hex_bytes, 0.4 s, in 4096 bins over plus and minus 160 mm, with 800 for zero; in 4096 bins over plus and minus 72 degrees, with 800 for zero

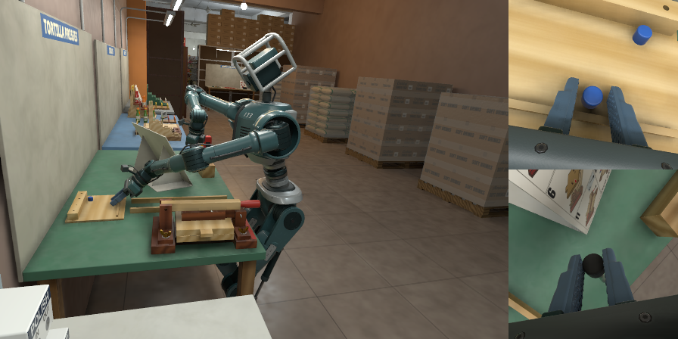R -263 398 1530, -15 91 39, 23 -35 91, 21. L -539 564 1266, -72 66 -23, -31 -1 95, 32. Base. Camera 1387, 2 29 96, 100 -8 0

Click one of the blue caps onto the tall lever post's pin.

800800800800800800DA6801800809802808802D96800800800
